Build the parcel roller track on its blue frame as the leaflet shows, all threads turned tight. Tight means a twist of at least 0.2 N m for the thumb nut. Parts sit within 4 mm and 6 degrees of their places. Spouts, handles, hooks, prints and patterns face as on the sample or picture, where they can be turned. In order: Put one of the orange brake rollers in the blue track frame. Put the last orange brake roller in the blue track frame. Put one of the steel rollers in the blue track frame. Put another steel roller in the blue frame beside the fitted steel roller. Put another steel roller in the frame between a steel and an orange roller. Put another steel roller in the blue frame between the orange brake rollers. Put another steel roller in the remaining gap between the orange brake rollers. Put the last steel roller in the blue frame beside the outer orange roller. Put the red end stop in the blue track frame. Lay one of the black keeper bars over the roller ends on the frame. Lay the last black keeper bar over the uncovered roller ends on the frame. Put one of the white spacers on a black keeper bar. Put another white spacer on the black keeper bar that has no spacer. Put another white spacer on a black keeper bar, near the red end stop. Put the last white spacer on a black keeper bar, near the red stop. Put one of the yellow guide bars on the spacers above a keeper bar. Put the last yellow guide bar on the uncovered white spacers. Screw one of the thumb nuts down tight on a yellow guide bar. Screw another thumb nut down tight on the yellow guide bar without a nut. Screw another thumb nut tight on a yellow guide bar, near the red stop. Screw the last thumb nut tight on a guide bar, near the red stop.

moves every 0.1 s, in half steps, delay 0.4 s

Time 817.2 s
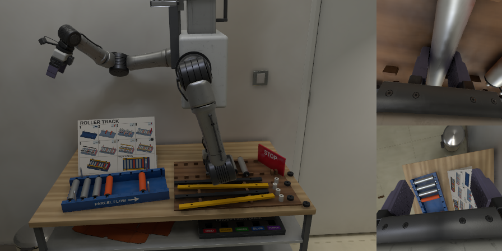C523 R352573583450587498496500600094e410576644 L527702584501600500600499504031e529652502

L500482500
L500460500e498500499
L496440499
L486432496
L464444486
L441464476500498500500
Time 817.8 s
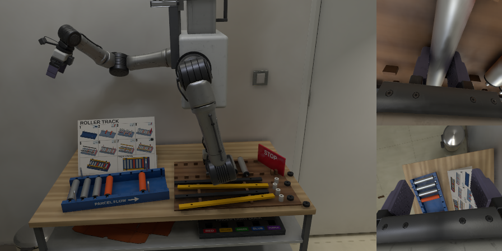C523 R352573583450587498496500600094e410576644 L527700584501600499600499504031e529652502

L417476466501496502500
L403480462501496502500
L401482461500496500500
L401482463
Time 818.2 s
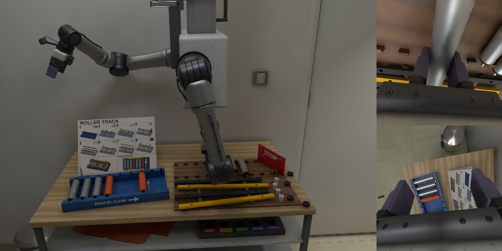C523 R352573583450587498496500600094e410576644 L523688582501600500600499504031e528652501

L401482463500496500500
L401480461
L403480460498496501500
L403482460498496501500
